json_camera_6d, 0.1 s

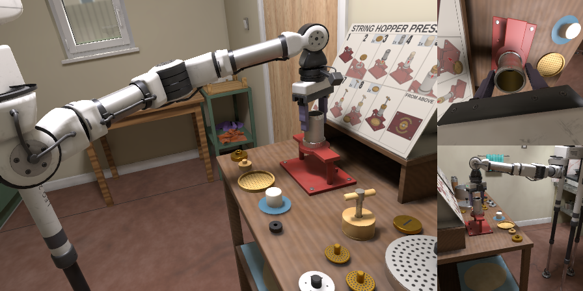R 263 -64 806, 15 90 40, -81 34 -47, 63. Base. Camera 467, -15 -91 -40
{"arm": {"position": [0.263, -0.064, 0.806], "rotation": [0.561, 0.257, -0.787, -0.814, 0.345, -0.468], "gripper": 0.063}, "base": [0.000, 0.000, 0.000]}

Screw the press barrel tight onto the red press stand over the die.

{"arm": {"position": [0.263, -0.064, 0.806], "rotation": [0.877, 0.063, -0.477, -0.456, 0.425, -0.782], "gripper": 0.063}, "base": [0.000, 0.000, 0.000]}
